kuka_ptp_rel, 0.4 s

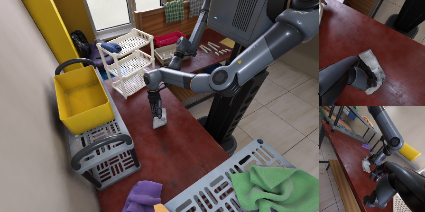R joints -55 47 -23 117 -35 6 45, 227 -220 101, 21 14 -97, 80 54 25, 52, tips 17 13 123, 27 81 125, 6 81 124, -16 81 121. L joints 44 1 -82 64 39 -82 -30, 435 -33 56, 24 73 -64, 21 60 77, 0, tips 16 -40 125, 24 -52 125, 6 -52 125, -13 -48 121. Torso joints 801. Base. Camera 666 444 743, -29 -59 -75, -88 47 -3

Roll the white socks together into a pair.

R: PTP_REL {A1 -0.05, A2 -0.03, A3 0.07, A4 -0.04, A5 0.03, A6 0.12, A7 -0.03}
R: GRIP(52.4)
L: PTP_REL {A1 0.17, A2 -0.90, A3 -0.52, A4 -0.45, A5 -0.09, A6 -0.01, A7 -0.51}
